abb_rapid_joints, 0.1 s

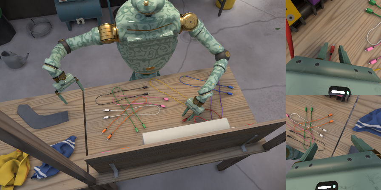R joints -28 60 60 117 130 -113 7, 341 -490 264, 42 30 -86, 58 -82 0, 110. L joints 50 46 -61 98 86 -62 -2, 517 161 67, 30 -50 -81, -86 -51 0, 34. Torso joints 346. Base. Camera 1003 -201 1320, -49 8 -87, 19 98 -1
T_ROB_R: MoveAbsJ [-28.4,60.5,60.4,116.5,130.4,-113.2,7.0], vmax, fine, tool0;
T_ROB_R: g_MoveTo 110.0;
T_ROB_L: MoveAbsJ [49.9,46.2,-60.8,98.1,86.2,-61.6,-2.2], vmax, fine, tool0;
T_ROB_L: g_MoveTo 34.4;
Set_torso [346.1];
Set_base [0.0,0.0,0.0];

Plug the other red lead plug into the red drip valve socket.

T_ROB_L: MoveAbsJ [48.6,45.5,-60.9,95.9,86.8,-60.1,-6.6], vmax, fine, tool0;
T_ROB_L: g_MoveTo 28.4;
Set_base [0.1,0.0,0.0];
